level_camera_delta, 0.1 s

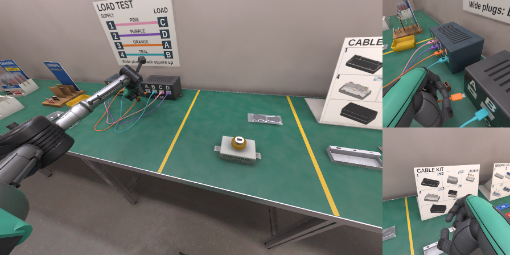R 451 79 232, -24 90 35, 83 0 55, 5, tips 17 32 107, 18 61 108, 6 43 74, -10 40 66, -22 39 60. L -294 355 646, 20 88 43, 92 -1 -40, 0, tips 18 -39 106, 20 -50 108, 6 -45 63, -11 -43 55, -22 -42 51. Base. Head 18 30. Camera 399, -5 68 73, 100 8 0

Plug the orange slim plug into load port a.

R500500500500500500499t500500500i500500500m500500500r500500500l500500499 L501500504500500500500t502484491i503515489m500501500r500500500l501501501 E500500
